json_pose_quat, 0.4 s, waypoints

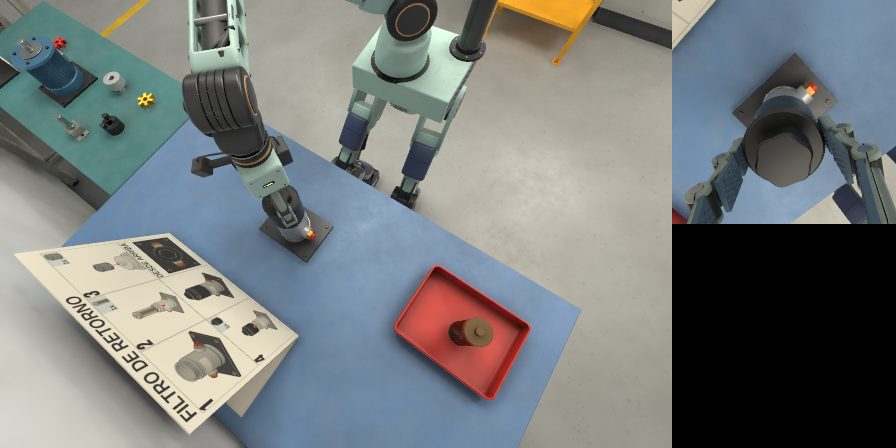R 530 -15 161, 0 0 -100, -53 -85 0, 74. Camera 673 250 721, -26 -24 -93, -52 85 -8
{"arm": {"position": [0.530, -0.015, 0.161], "rotation": [0.001, -0.962, 0.275, -0.001], "gripper": 0.074}}

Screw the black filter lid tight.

{"arm": {"position": [0.529, -0.014, 0.161], "rotation": [0.001, -0.879, 0.477, -0.001], "gripper": 0.064}}
